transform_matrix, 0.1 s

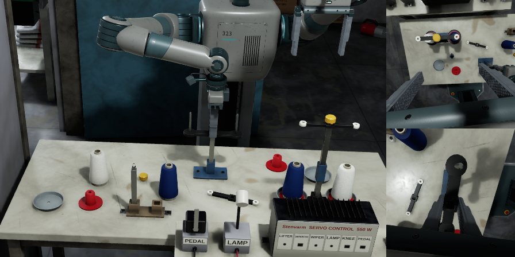R 499 -144 176, 0 0 -100, -99 10 0, 29. L 657 122 538, 0 0 -100, 0 -100 0, 128. Base. Camera 2170 -398 1169, -86 10 -50, 9 100 4
right matrix: -0.100 -0.995 0.003 0.499 -0.995 0.100 0.001 -0.144 -0.002 -0.003 -1.000 0.176; gripper: 0.029
left matrix: 1.000 0.000 -0.002 0.657 0.000 -1.000 0.002 0.122 -0.002 -0.002 -1.000 0.538; gripper: 0.128
base: 0.000 0.000 0.000

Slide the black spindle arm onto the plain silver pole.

right matrix: -0.100 -0.995 0.003 0.498 -0.995 0.100 0.002 -0.143 -0.002 -0.003 -1.000 0.171; gripper: 0.019
